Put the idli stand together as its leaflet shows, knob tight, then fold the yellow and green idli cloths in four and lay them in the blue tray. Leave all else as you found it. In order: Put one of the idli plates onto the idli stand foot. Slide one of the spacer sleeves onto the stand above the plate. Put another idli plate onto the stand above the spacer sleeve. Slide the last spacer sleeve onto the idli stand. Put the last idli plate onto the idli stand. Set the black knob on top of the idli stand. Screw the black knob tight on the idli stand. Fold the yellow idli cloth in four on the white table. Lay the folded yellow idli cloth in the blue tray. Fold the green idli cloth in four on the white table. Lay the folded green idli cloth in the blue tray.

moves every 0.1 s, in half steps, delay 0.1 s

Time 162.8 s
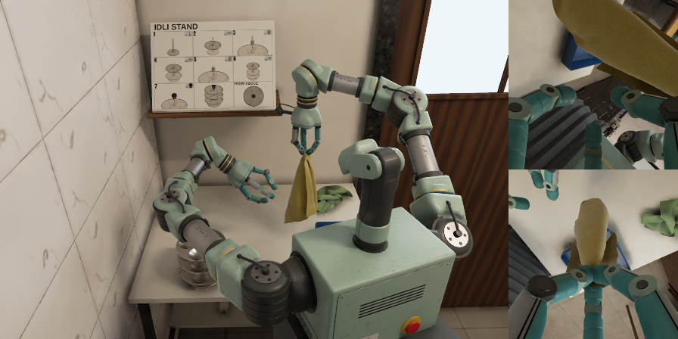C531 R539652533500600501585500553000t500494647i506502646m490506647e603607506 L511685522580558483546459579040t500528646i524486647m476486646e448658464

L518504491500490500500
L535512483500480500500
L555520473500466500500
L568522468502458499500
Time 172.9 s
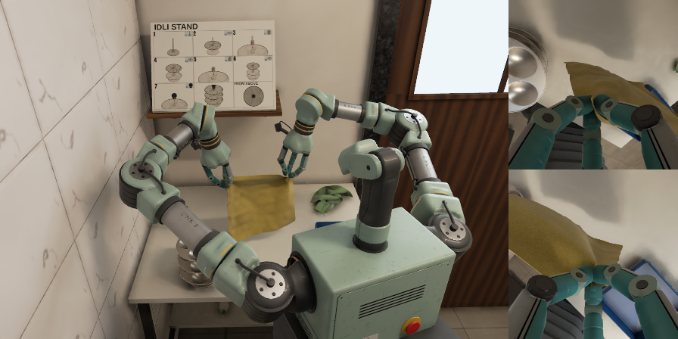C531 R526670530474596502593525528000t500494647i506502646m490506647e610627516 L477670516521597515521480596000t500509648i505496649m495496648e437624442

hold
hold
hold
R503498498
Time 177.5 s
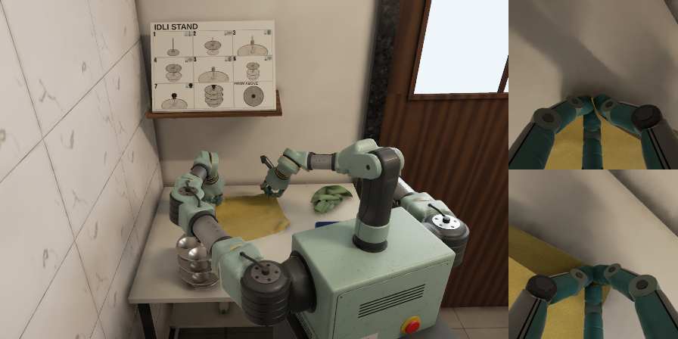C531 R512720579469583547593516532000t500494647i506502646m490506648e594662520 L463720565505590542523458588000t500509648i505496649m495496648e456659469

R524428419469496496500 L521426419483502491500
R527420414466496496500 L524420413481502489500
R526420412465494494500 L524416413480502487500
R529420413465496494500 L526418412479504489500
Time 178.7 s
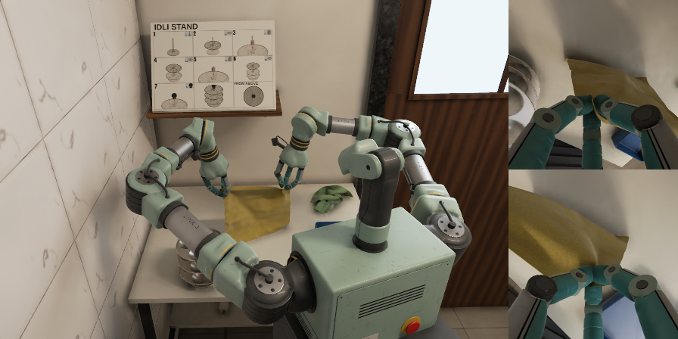C531 R525685536474596503593524529000t500494647i506502646m490506648e608636519 L474683523520596517521479595000t500509648i505496649m495495648e438632448

R522460433 L520452437
R516476458 L513468457
R509486478
hold
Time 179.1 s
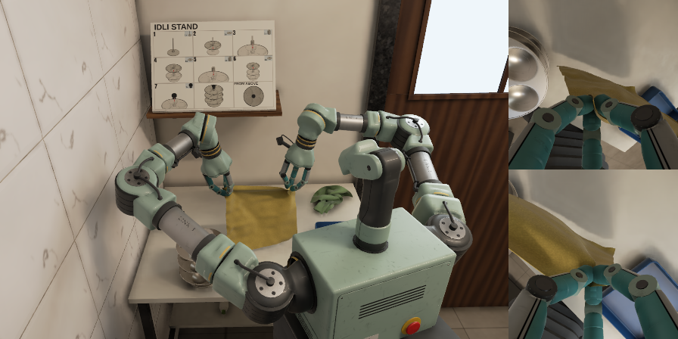C531 R528679526474597502593524528000t500494647i506502646m490506648e613632517 L477676513521597516522480596000t500508648i505496649m495495648e434628441

hold
hold
hold
hold
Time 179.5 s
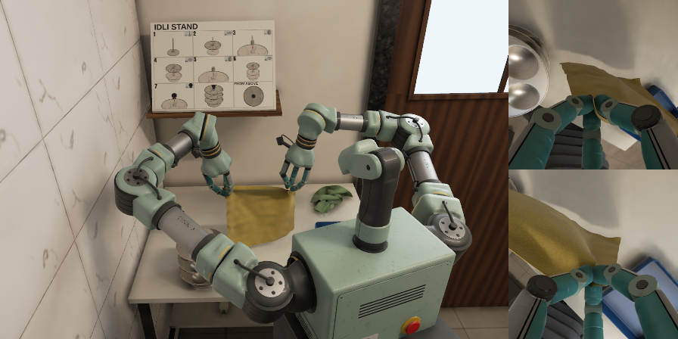C531 R528679526474597502593524528000t500494647i506502646m490506648e613632517 L477675513521597515522480596000t500508648i505496649m495495648e434627441

hold
hold
hold
hold
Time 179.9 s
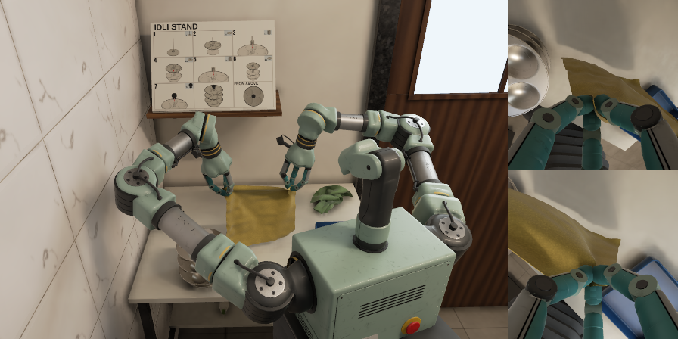C531 R528679525474597502593524528000t500494647i506502646m490506648e613631517 L477675513521597515522480596000t500508648i505496649m495495648e434627441

hold
hold
hold
hold
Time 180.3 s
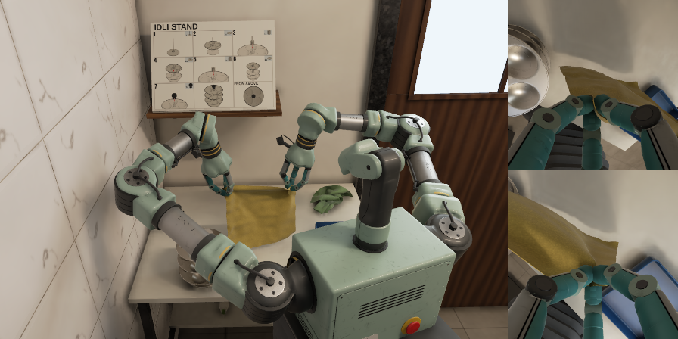C531 R528679525474597502593524528000t500494647i506502646m490506648e613632517 L477675513521597515522480596000t500508648i505496649m495495648e434627441

hold
hold
hold
hold
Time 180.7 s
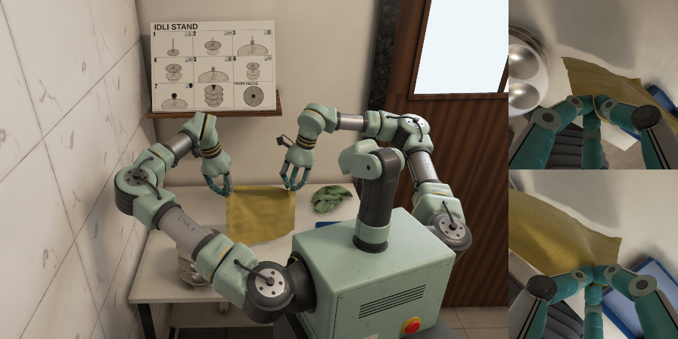C531 R528679525474597502593524528000t500494647i506502646m490506648e613632517 L477675513521597515522480596000t500508648i505496649m495495648e434627441

hold
hold
hold
hold
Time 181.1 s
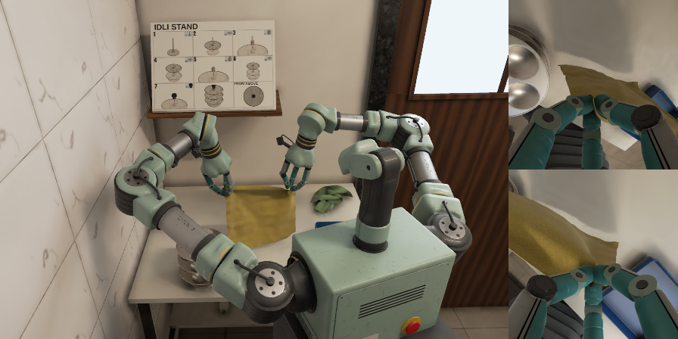C531 R528679525474597502593524528000t500494647i506502646m490506648e613632517 L477675513521597515522480596000t500508648i505496649m495495648e434627441

hold
hold
hold
hold
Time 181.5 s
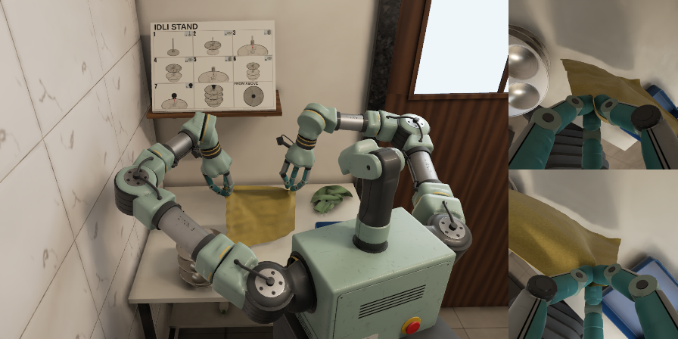C531 R528679525474597502593524528000t500494647i506502646m490506648e613632517 L477675513521597515522480596000t500508648i505496649m495495648e434627441

hold
hold
hold
hold
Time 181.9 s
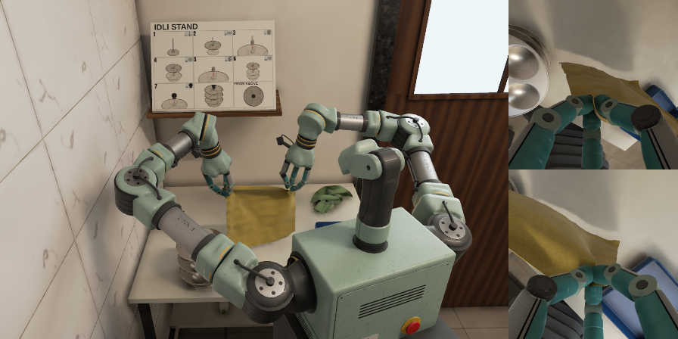C531 R528679525474597502593524528000t500494647i506502646m490506648e613632517 L477675513521597515522480596000t500508648i505496649m495495648e434627441

hold
R504520495 L502520503
R502542496 L500542513
R496556521 L490550540
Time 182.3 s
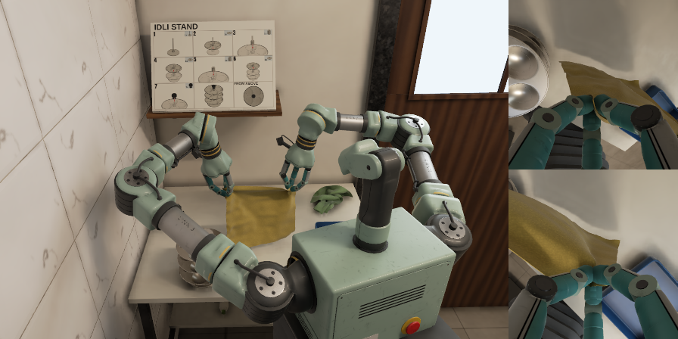C531 R528682525474597502593524529000t500494647i506502646m490506648e613633518 L477678514521597515522480596000t500508648i505496649m495495648e434629442

R486552551503500500500 L481542567503500500500
R479538581504500502500 L475534589506498501500
R475528595507500502500 L475534595507498502500
R474524601512502503500 L475540592511498504500
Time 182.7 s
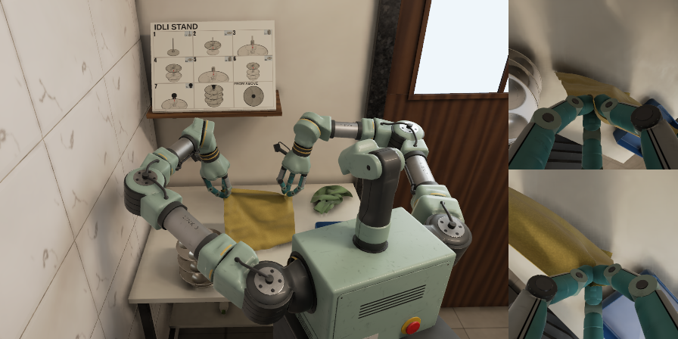C531 R525690536474596503593524529000t500494647i506502646m490506648e609638519 L473685527521596517521479595000t500508648i505496649m495495648e439633450

R473530599518502504500 L476548587515498506500
R475542595524504505500 L476558581519498508500
R475552589529504505500 L478566577520496510500
R476560587532504506500 L480570573520496510500
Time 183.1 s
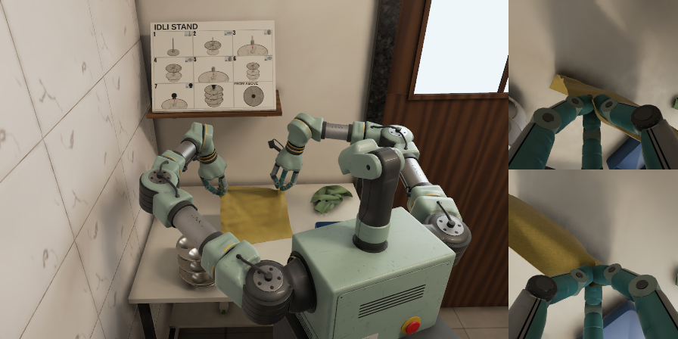C531 R521695551472595512593523530000t500494647i506502646m490506648e604641520 L470693540518596524521473594000t500508648i505496649m495495648e443638456

R478566583535504506500e472562506 L480572573519496511500
R476570581535504506500 L481572570517498509500
R478570580534504504500 L481574570516498511500
R477572578534504504500 L482576569517498509500
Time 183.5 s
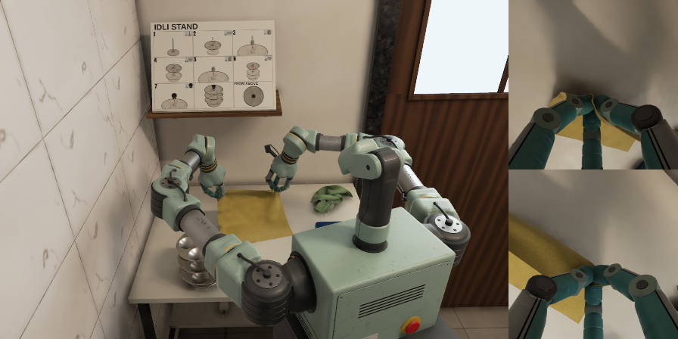C531 R516706565470591530593520531000t500494647i506502646m490506648e600649521 L466706552512594533522465591000t500509648i505496649m495495648e447647462

R478570577531504504500 L481574567516496511500
R483564566528504504500 L484564558514496509500
R484550552522504503500 L487550545512498509500
R492530532 L494530525
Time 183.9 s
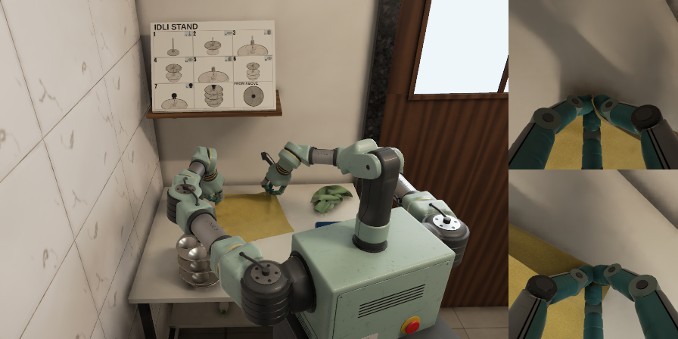C531 R513718578469584544593517532000t500494647i506502646m490506648e595659520 L462718564507591541522459589000t500509648i505496649m495495648e455656468

L499514511505500504500
R501502502
R503498498503500500500 L502496496
R503498498
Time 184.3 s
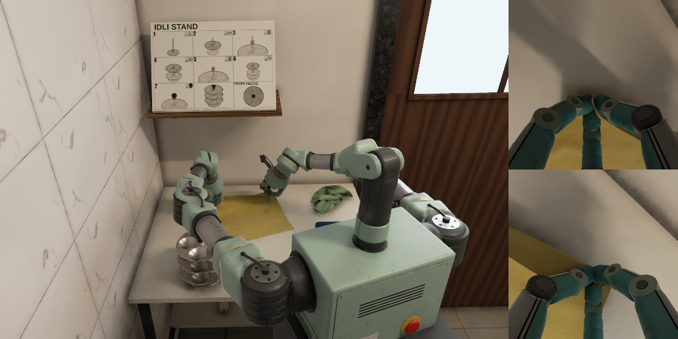C531 R512721581469582549593516532000t500494647i506502646m490506648e592663520 L462721567505590543523457587000t500509648i505496649m495495648e458660471

hold
hold
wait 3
R510488487492498499500 L511490481493500498500
R519482475483498498500 L522482466485500497500
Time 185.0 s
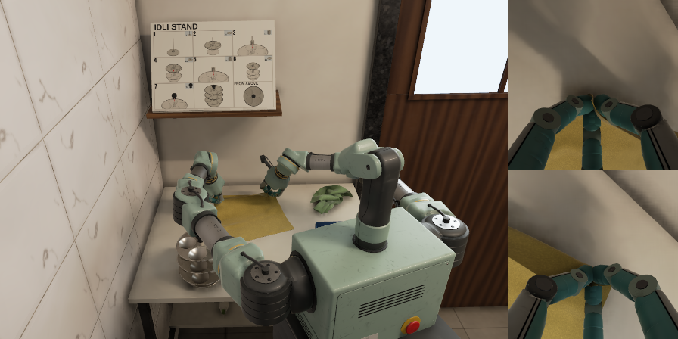C531 R512721581469582549593516532000t500494647i506502646m490506648e592663520 L462721567505590543523457587000t500509648i505496649m495495648e458660470

R529472465475496497500 L533474447477502493500
R533472457472496496500 L538472438474502492500
R532480450468496494500 L540482427471502492500
R531492446467496493500 L539494422472502493500
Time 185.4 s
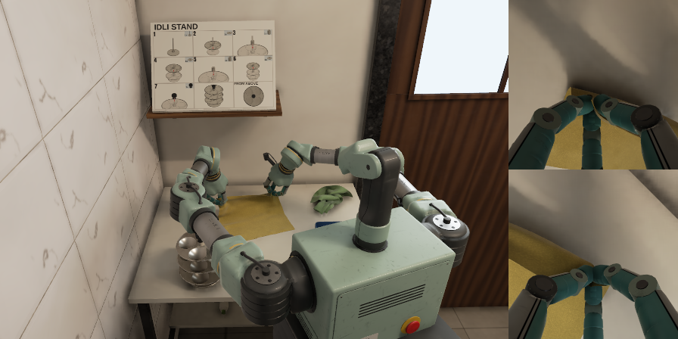C531 R516718576470588537593518532000t500494647i506502646m490506648e596659520 L467718559508594532522467592000t500509648i505496649m495495648e456656470

R529508440466496491500 L536516419475502494500
R529524435467496490500 L532532423480502493500
R528540431470498487500 L528544425482502496500
R527550429472498486500 L527550429485502497500
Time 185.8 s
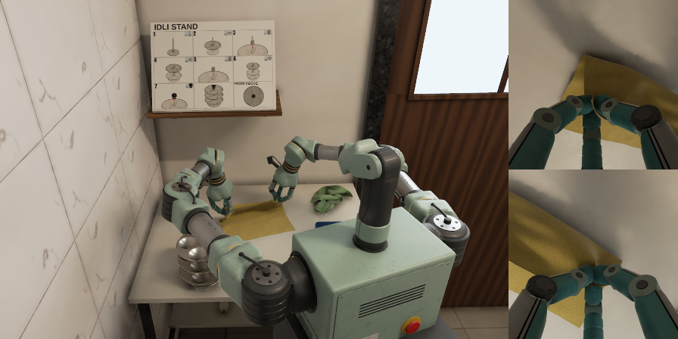C531 R521720566474595519593520530000t500494647i506502646m490506648e598657521 L472721546512597519522479595000t500508648i505496649m495495648e452654466

R524552436476498485500 L524546439487502500500
R522546443480498487500 L518542448490500500500
R519542453484500489500 L517538457491500502500
R517538457486500491500 L516536458493500500500
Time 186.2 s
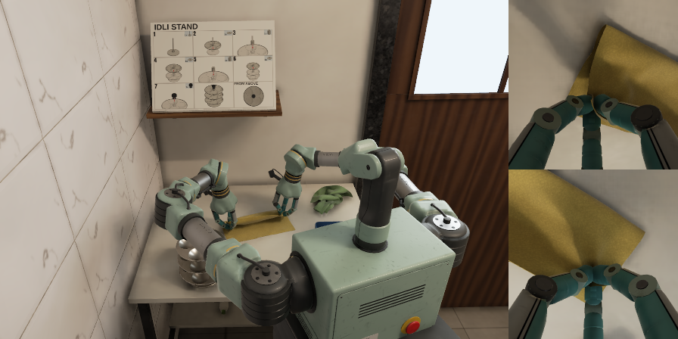C531 R525728555481598506594517529000t500494647i506502646m490506648e599660521 L476729536513598512523485596000t500508648i505496649m495495648e448656463

R517538459487500493500 L515534461493500500500
R513532465488498491500t500515492 L513530465493500500500t500483491m519513486
R509520476t500508494i491496493m513492491 L510520477t500490494i487508490m511508491
R505508486t500494498i504503498m500500497 Lt500504497i502499496m497500496
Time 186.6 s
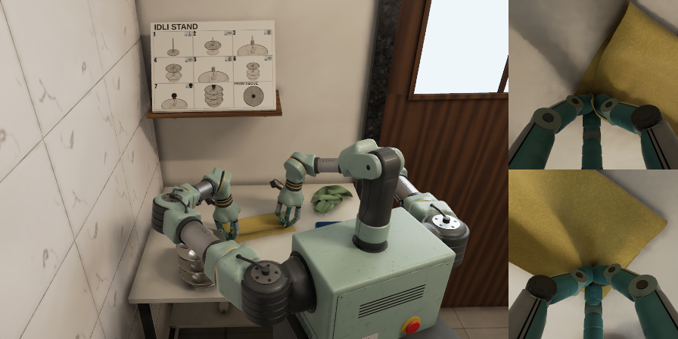C531 R527735549486599499595514528000t500494647i506502646m490506648e599663521 L478735530512599508523489597000t500509648i505496649m495495648e446659462

Rt500487500i513508501m491505499 Lt500513498i514493498m486494498
Rt500484501i515510502m489506500 Lt500515500i515492499m484493500
Rt500488501m490506501 L502496496
Rt500495500i505503501m496503501 Lt500504501m495497501
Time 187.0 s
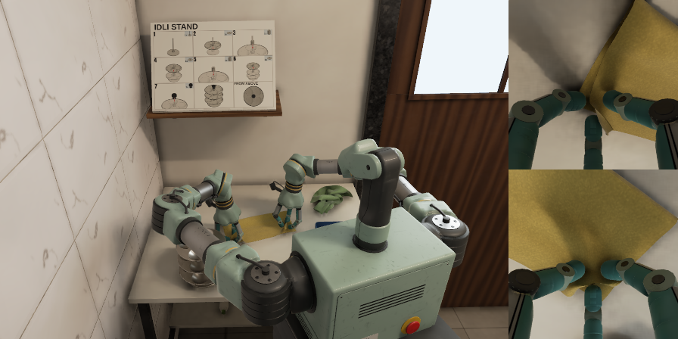C531 R528736548487599498595513528028t500478647i519511647m481511646e599664521 L479736530512599507523490597028t500523647i518489646m481490646e446660462

Ri501501500m499501500 Li502499500
hold
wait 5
R500470497t500492500i507504500m493504500 L502472499t500504500i504498501m496497500
R499444498t500486500i512507500m488507500 L502444499
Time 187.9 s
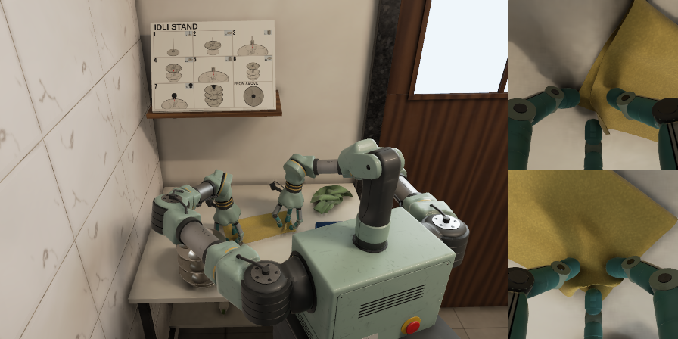C531 R528736548487599498595513528030t500477647i520512647m480512646e599664521 L479736530512599507523490597031t500524647i520488646m480489647e446660462

R484424499507490500500 L502406499i503498500
R466426501513480497500 L500384497
R448446502521470494500 L498370497500502500500m499500500
R439468506525466493500 L489368499500506503500
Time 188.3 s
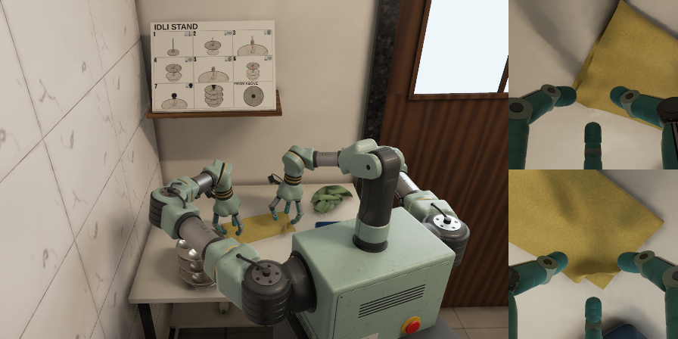C531 R524725549487599501593511535057t500463647i531518647m469518647e595655520 L479721530512599507523490597039t500527647i524486646m476486647e445649460

R434486505528464494500 L467380500499518506500
R432492507528464494500 L444394503496528508500
R432494507528464494500 L425410504496536511500
R433494508528464494500 L416420506495540514500
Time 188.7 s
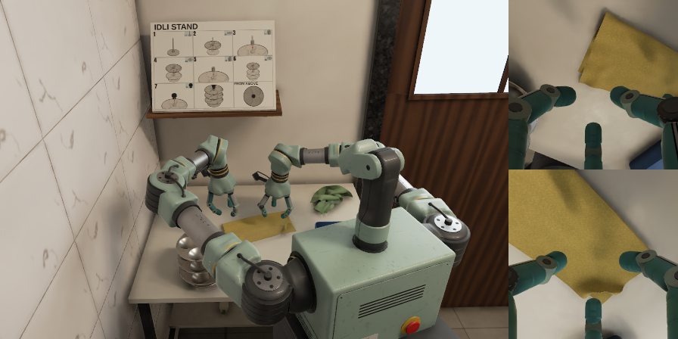C531 R513722550490599514584501554058t500463647i532518647m468519647e584653518 L472702530510599505533492594039t500527647i524486646m476486647e446637459

R435496507528462494500 L414426506495542514500
R436496506528464494500 L416432506495542514500
R447494503524470495500 L431442505497536512500
R460494503518476497500 L447454503497528510500
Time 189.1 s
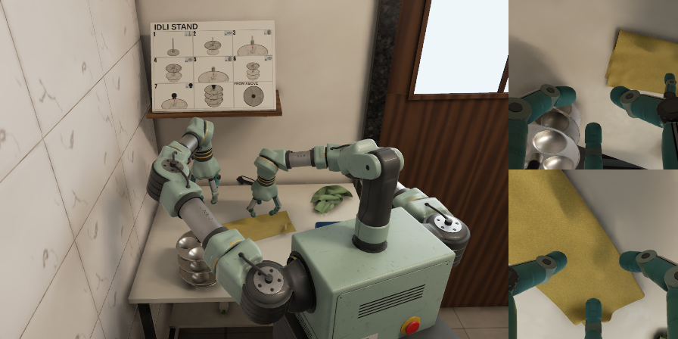C531 R502722552489596527571488569058t500463647i532519647m468519647e574652515 L458690531504600501554497584039t500527647i524486646m476486647e450630460

R478494501512486499500 L470472500498518507500
L486484498
R499498498
L503496498
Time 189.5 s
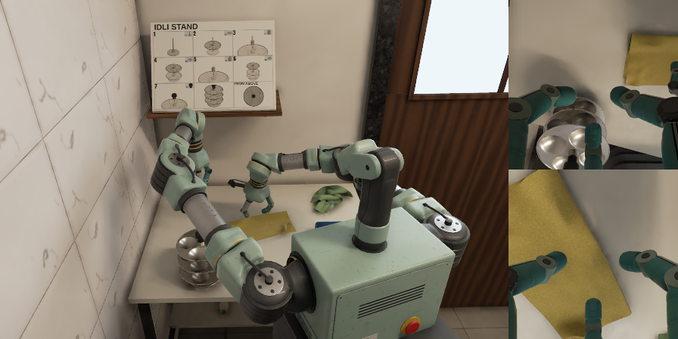C531 R498722553488594532565483574058t500463647i532519647m468519647e571652514 L452686532501600500562500578039t500527647i524486646m476486647e452629461

hold
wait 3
L506500498
hold
hold
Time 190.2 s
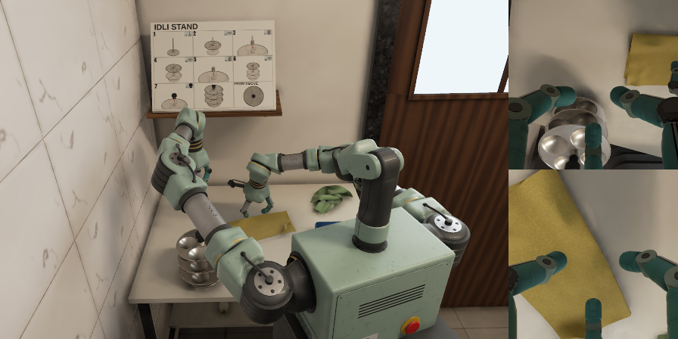C531 R497722553488594532565483574058t500463647i532519647m468519647e571652514 L452686532500600500563500578039t500527647i524486646m476486647e452629461

hold
R511510494500504500500t500499500i501500500m499500500
R518526491500508500500
R523550487500512500500
R520562487500512500500
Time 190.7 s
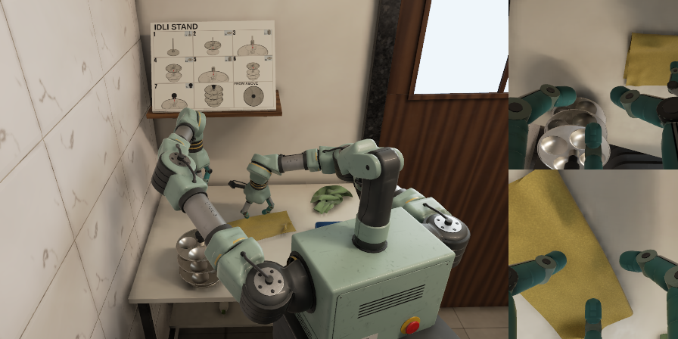C531 R499724552489594533567483572059t500462647i532518647m468519647e572654514 L452686532500600500563500578039t500527647i524486646m476486647e452629461

R514560489500510500500
R510546493
R506526495
hold
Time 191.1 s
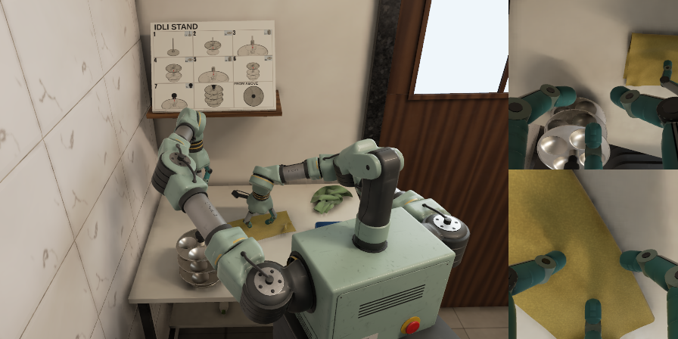C531 R501733551491594533570483569059t500462647i533518647m467519647e573659514 L452686532500600500563500578039t500527647i524486646m476486647e452629461

R503502498
hold
hold
hold
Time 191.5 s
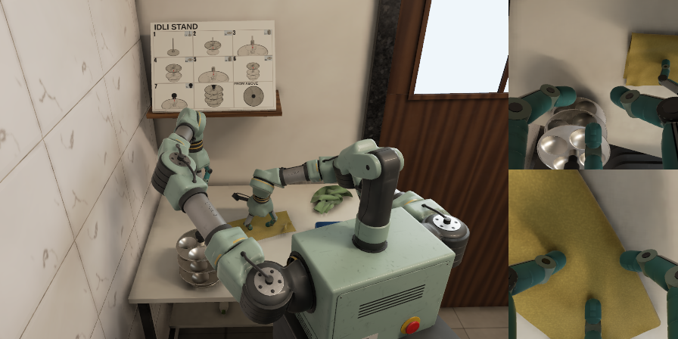C531 R501735551491594533571483569059t500462647i533518647m467519647e573660514 L452686532500600500563500578039t500527647i524486646m476486647e452629461

R502500499
R502504499
R502508499
R503510498
R503512498
hold
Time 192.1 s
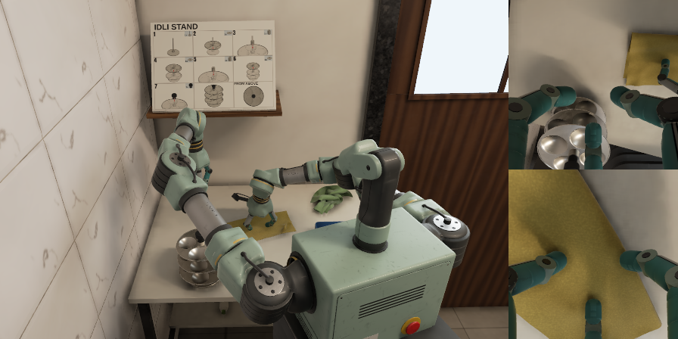C531 R501735551490594533571483569059t500463646i533518647m468519646e572660514 L452686532500600500563500578039t500527647i524486646m476486647e452629461

Rt500504500i495498500m504497500
R505514496
R505514496500500500500i495498500
R508514497t500504501i495497500m503497501
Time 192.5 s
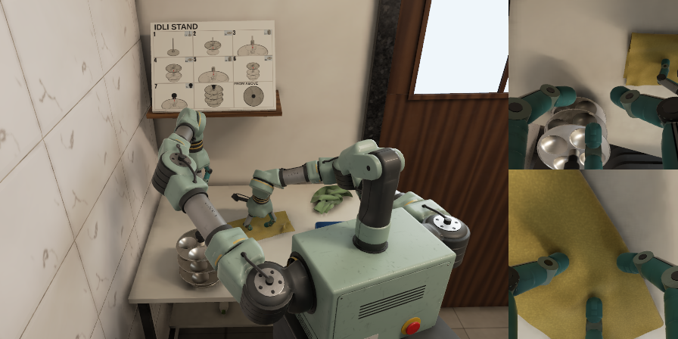C531 R500736550490594533571484569052t500466646i529517647m471518646e572660514 L452686532500600500563500578039t500527647i524486646m476486647e452629461

Ri496497500m503497501
R510514497t500504501i496497500
R510514497t500504500i495497500m503496500
R510514497t500505500i495497500m503496500
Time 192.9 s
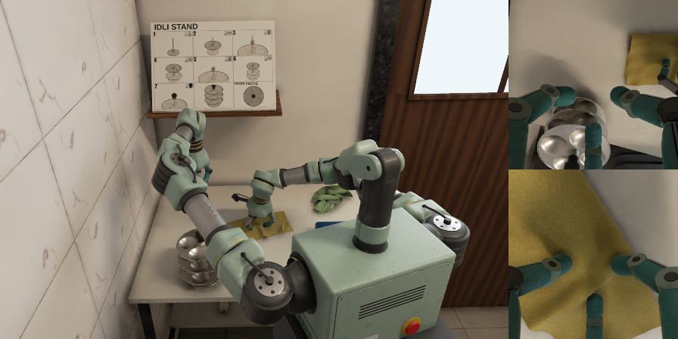C531 R500736550489594532571484569043t500469646i524514647m475516647e573661514 L452686532500600500563500578039t500527647i524486646m476486647e452629461

R509514496t500505500i495497500m503496500
Ri495497500m503496501
R510514497t500504501i495497500m503497501
Rt500503501i495497500m503497501
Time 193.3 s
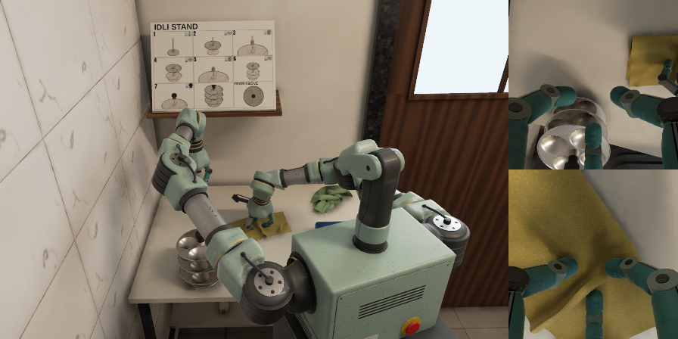C531 R501736549489594533571484569030t500475646i518510647m481513646e573661514 L452686532500600500563500578039t500527647i524486646m476486647e452629461

R509514496t500503501i495497500m503496500
Rt500504501i495497500m504496500
Rt500504501i495497500m504496500
R510514497t500503500i495497499m503497500
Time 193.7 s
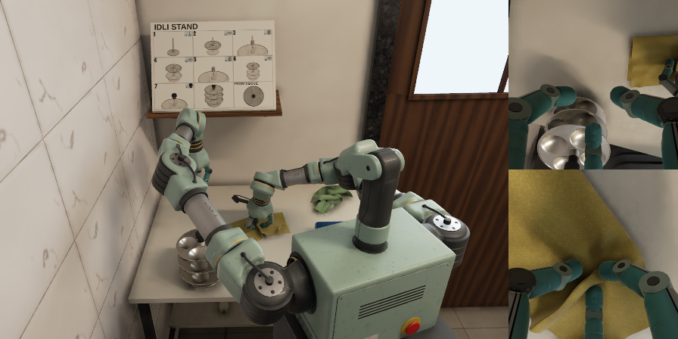C531 R500736549489594533571484569018t500480646i512507647m486509646e573661514 L452686532500600500563500578039t500527647i524486646m476486647e452629461

Rt500504500i495497499m504497500
R510514497t500503501i495497500m504497500
R510512497t500502501i496498500
R510514497t500503501i495497500m503496500
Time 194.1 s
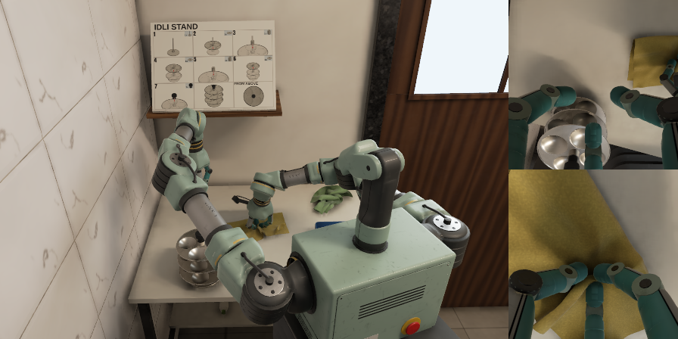C531 R501736548489594533571484569008t500485646i508504647m490508647e573661515 L452686532500600500563500578039t500527647i524486646m476486647e452629461

R512514496t500504501i494497499m504496500
Ri493496499m504496500
R509514496t500504501i496499498m499499500
Rt500504500
